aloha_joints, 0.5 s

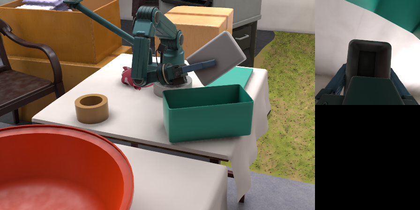R joints 2 50 110 87 109 1, 208 211 214, -13 95 30, -95 -3 -31, 70. Camera 1275 479 632, -82 -35 -45, -38 93 -3
[0.027, 0.873, 1.926, 1.525, 1.907, 0.026, 0.87]

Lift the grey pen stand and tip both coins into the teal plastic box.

[-0.011, 0.765, 1.885, 1.454, 1.793, 0.112, 0.74]
